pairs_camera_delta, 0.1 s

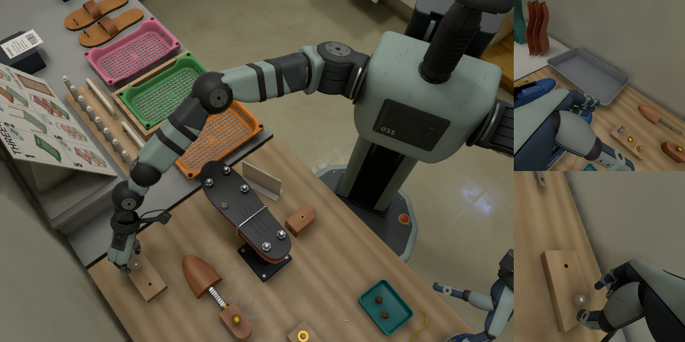R -308 223 1054, 0 47 88, -34 83 -44, 23, tips 13 15 104, 13 64 105, 6 37 62, -8 34 55. L 313 244 707, -78 20 59, -13 -98 15, 81, tips 13 10 103, 18 -89 104, 3 -89 105, -11 -90 102. Base. Camera 1093, 0 -48 -88

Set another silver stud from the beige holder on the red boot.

R: position x=+1 y=+1 z=+3 grip=+1 thumb thumb_x=+0 thumb_y=+0 thumb_z=+0 index index_x=+0 index_y=+0 index_z=+0 middle middle_x=+0 middle_y=+0 middle_z=+0 ring ring_x=+0 ring_y=+0 ring_z=+0 | L: position x=+0 y=+0 z=+0 | base forward=+0 left=+0 turn_left=+0.0
